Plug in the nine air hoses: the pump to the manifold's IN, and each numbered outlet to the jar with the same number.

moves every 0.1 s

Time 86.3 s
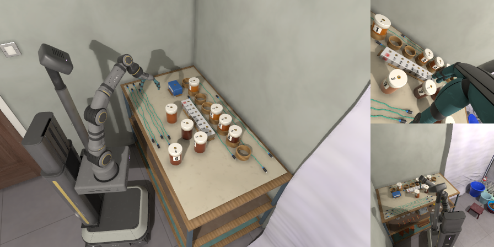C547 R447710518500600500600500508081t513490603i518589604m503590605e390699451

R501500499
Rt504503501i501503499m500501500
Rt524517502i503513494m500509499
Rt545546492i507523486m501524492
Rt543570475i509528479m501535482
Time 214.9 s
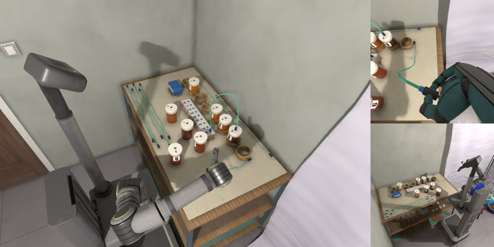C547 R525701375451566557582557505003t516527590i516547591m505538552e457679314

R508448507511506503500
R510457509512511501500
R510465509513514498500
R511471509514516497500i503485490
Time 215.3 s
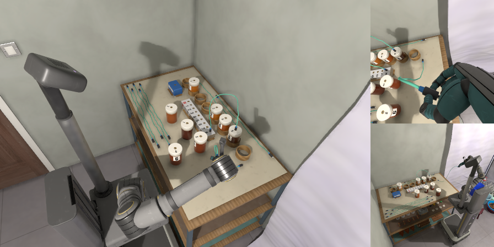C547 R528685378456557570582558504003t516527590i516547591m505538552e459676317

R510473509514516496500t501512494i502489494
R511475510514516496500t500507497i501493497
R510475510513516495500
R511475511514515495500t500507497
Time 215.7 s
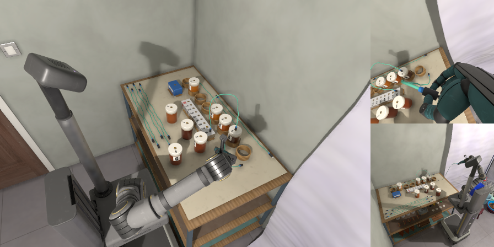C547 R532675381473546585584554498004t515527590i515548592m505538552e455676317

R511477511514515494500
R512480512513515494500
R512485512513516493500
R513489513512516493500
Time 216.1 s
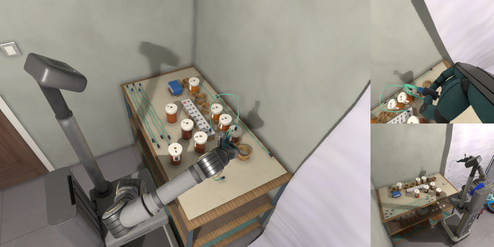C547 R536667385493533594587548490004t515527590i515548592m505538552e450675317

R514493514512516492500
R515495514511516491500t501509496i502492495
R516496515511516491500t501508497
R517497515511516490500t501509496e489492508
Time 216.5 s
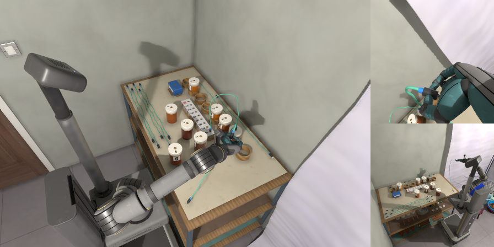C547 R542665390514519597589542479004t515527590i516548592m505538552e444673318

R517497516511515490500t501508497e490490512
R516497516511515490500t501509496e490486517
R515497515510514490500t501511495i501490494
R513497514508512491500t501513493i501489493
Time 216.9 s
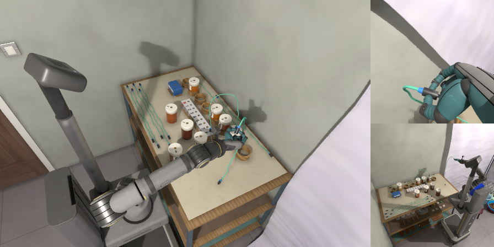C547 R548663396532504595588535468004t515527590i517547591m505538552e441668324

R510499511506509493500i501488493
R508499508505507495500t501509496i501492496
Rt501507497i501493497
R503499502502502498500
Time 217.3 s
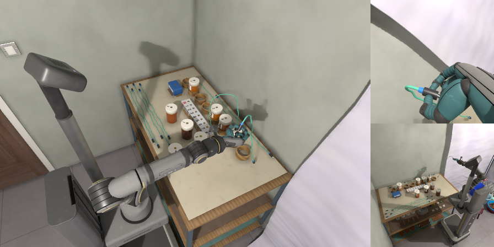C547 R551663399541496591587531462004t515527590i516548592m505538552e439664331

Ri501493496
hold
hold
hold
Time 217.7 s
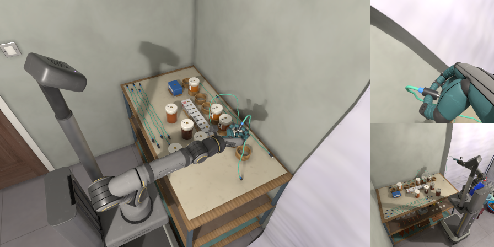C547 R551662399541495591588530462004t516527590i515548592m505538552e439664331

hold
R502501500
hold
hold
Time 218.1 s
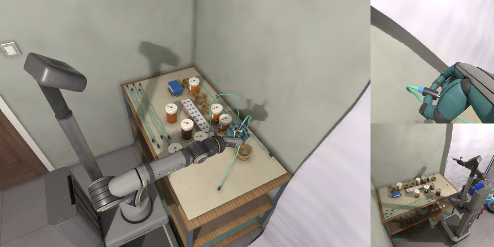C547 R551663399541495591588530462004t516527590i515548592m505538552e439664331

hold
hold
hold
hold
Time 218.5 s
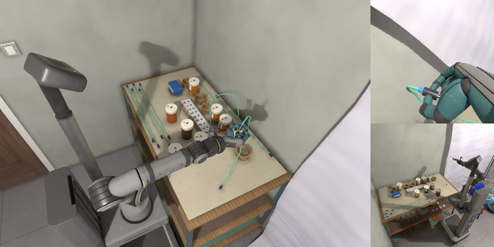C547 R551663399541495591588530462004t516527590i515548592m505538552e439664331

hold
hold
hold
hold
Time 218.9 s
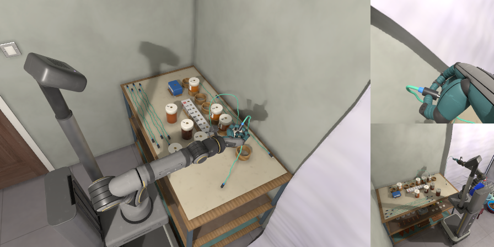C547 R551663399541495591588530462004t516527590i515548592m505538552e439664331

hold
hold
hold
hold
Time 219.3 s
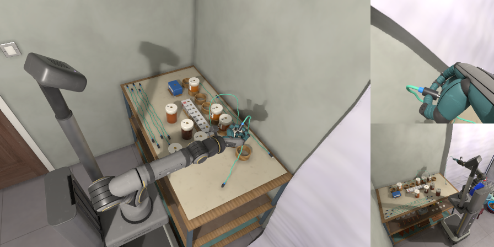C547 R551663399541495591588530462004t516527590i515548592m505538552e439664331

hold
hold
hold
hold
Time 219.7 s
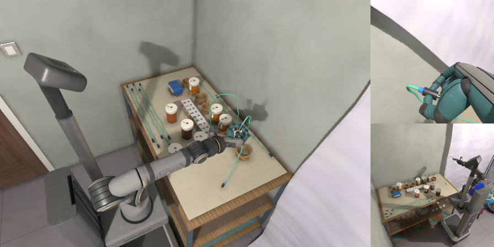C547 R551663399541495591588530462004t516527590i515548592m505538552e439664331

hold
hold
hold
hold
hold
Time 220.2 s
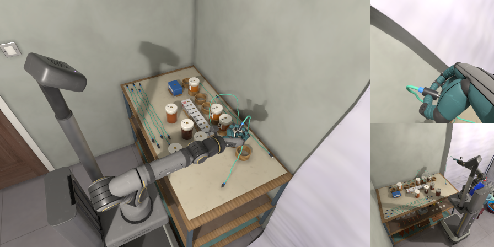C547 R551663399541495591588530462004t516527590i515548592m505538552e439664331

hold
hold
hold
hold
hold
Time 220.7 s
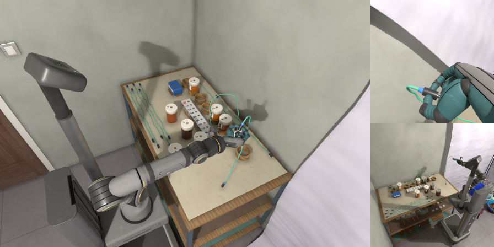C547 R551663399541495591588530462004t516527590i515548592m505538552e439664331

hold
hold
hold
hold
hold
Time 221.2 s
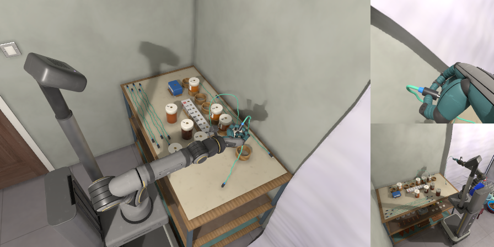C547 R551663399541495591588530462004t516527590i515548592m505538552e439664331

hold
hold
hold
hold
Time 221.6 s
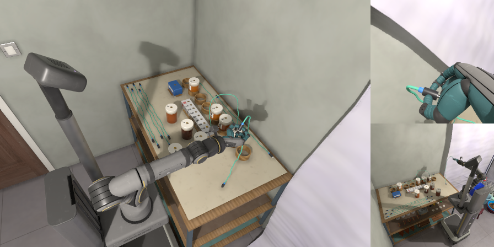C547 R551663399541495591588530462004t516527590i515548592m505538552e439664331

hold
hold
hold
hold
hold
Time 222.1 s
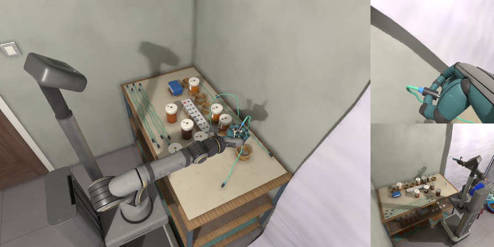C547 R551663399541495591588530462004t516527590i515548592m505538552e439664331

hold
hold
R507501506500499500500
R513503512500497501500
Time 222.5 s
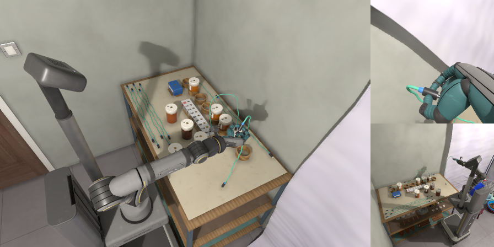C547 R552663400541495591588530463004t516527590i515548592m505538552e439664331

R523505522499495501500
R530506528499494502500
R536507535499492502500t500508496i502492495
R540507538500492502500t500510495i502490494
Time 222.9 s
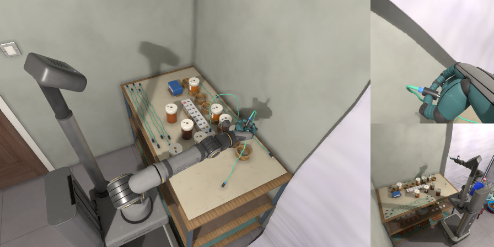C547 R562665410533497594590532470004t516527590i516548591m505538552e453663333

R542508540500491502500t500512495i502489493
R542508540500491502500t501514494i502487492
R541508541499490502500t501515492i502486490
R540508541499490502500t502517491i502484489
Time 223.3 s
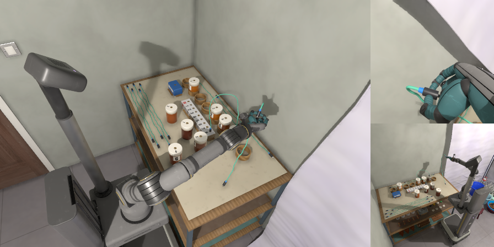C547 R576667424521498598592534481003t515527590i516547591m505538552e474668338

R535506539499487502500
R529504535500484502500
R523501530500481502500
R519503527501481502500
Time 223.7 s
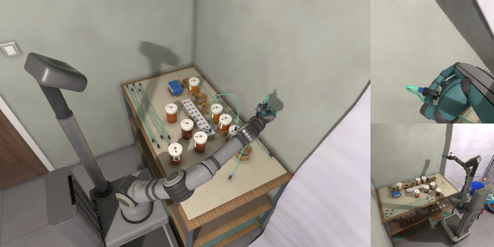C547 R585668436502499600593536499003t515527590i516547591m505538552e493681347

R518515525500483503500
R517530524500486503500
R516544520499490503500
R515550516499495503500t502515492i502486491
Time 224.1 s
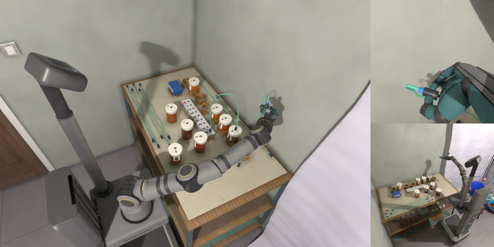C547 R590679444485499599591540514003t515527590i516547591m505538552e503694362

R513554510499500503500t502511495i501490495e510526503
R512554506499504503500t502507497i501493497e508523491
R511555501499507502500
R509555499499508502500i500493496
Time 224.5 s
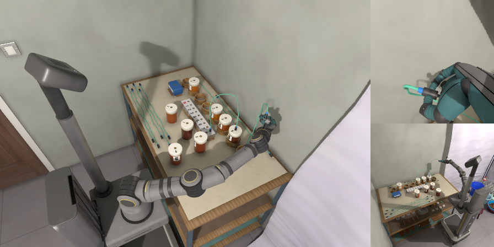C547 R594698447490500599590543509004t515527590i517548592m505538552e506703361

R509556498499509502500
R509556498499510502500
R509554497500512502500
R509551496500514502500
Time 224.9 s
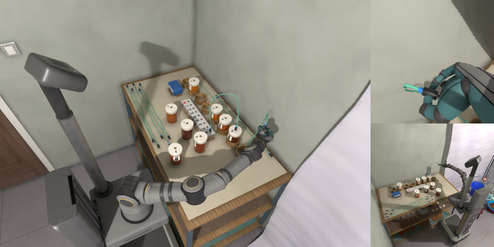C547 R598718446502500600589545498004t516527590i517548592m505538552e507708356

R508544494499517502500
R507538493499519502500
R506532492499520501500t501508496i500492495
R507530491500520501500t501510495i501490494
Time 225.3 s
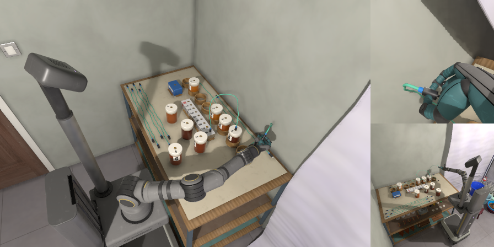C547 R601731444524501597586546478004t516527590i515548591m505538552e506703357

R508528491500521501500t502512494i502489493
R508527491500521501500t502514493i503488492
R508526491500521501500t502515492i503486491
R508526491500521501500t501517491i503485490
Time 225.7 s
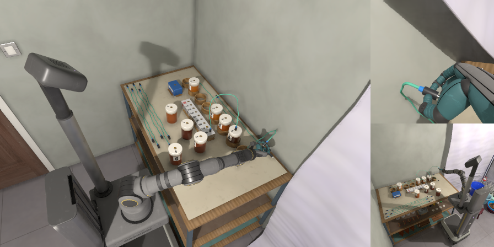C547 R604741440546501589578548459003t517527590i515547591m505538552e504696369

R508526492500521501500e491501546
R507526493500521501500t501518491i504484490
R506524495500519501500
R505521496500516501500
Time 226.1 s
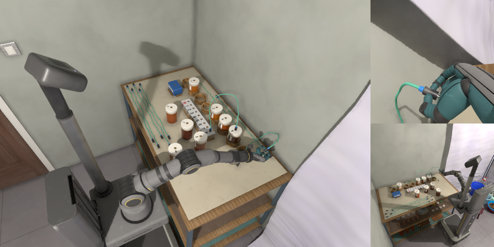C547 R608750437566501575566548442003t516528590i515548591m505538552e501698383

R504516497500512501500
R502512498500508501500
R501507499500505501500t501513493i503486492
Rt500509496i502490495
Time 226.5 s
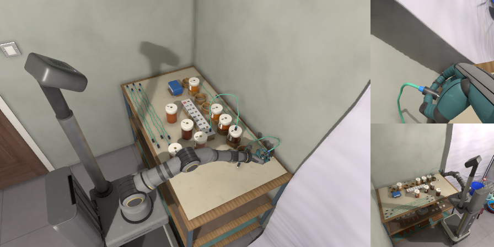C547 R609754436573502569559549436003t516528590i515548592m505538552e501702388

Rt500507497i502491496
hold
hold
hold
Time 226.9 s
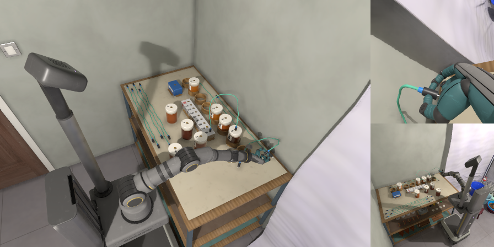C547 R609754436573502569559549436004t516527590i517548592m505538552e501702388

hold
R500499499
hold
hold
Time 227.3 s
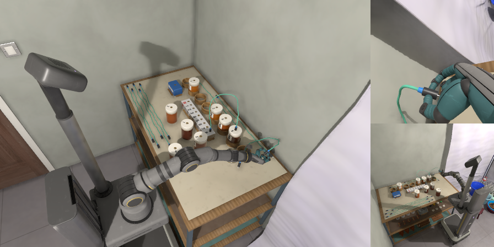C547 R609754436573502569559549436004t516527590i517548592m505538552e501702388

hold
R502506494503496503500
R504515489506494507500
R507524482506495510500
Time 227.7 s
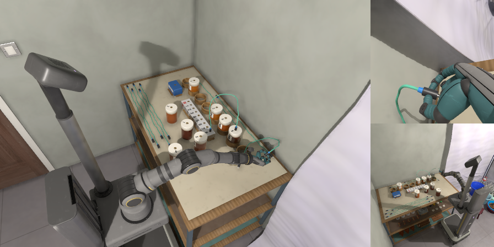C547 R610757434570503572559554440004t516527590i517548592m505538552e502702386

R508530479503498511500t501508496i500491494
R509532477501501510500
R509534477500502511500
R508533477499502512500i502492495
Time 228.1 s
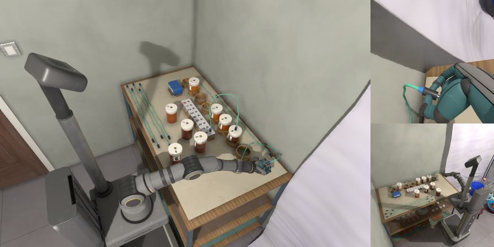C547 R613769426569510571551563441004t516527590i515547592m505538552e504708382

R505532479498501513500i502492496
R499528482497499514500
R493522485497498516500
R488515489496497517500t501510496i501490495
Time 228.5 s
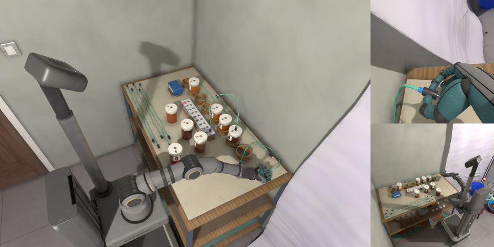C547 R612779420565525572540569440004t516527590i517548592m505538552e504712385

R486512490496496518500t501512495i501489493
R485511491496495518500t501513494i500487492
R485513490497494518500
R485513491498494518500t502509496i501491495
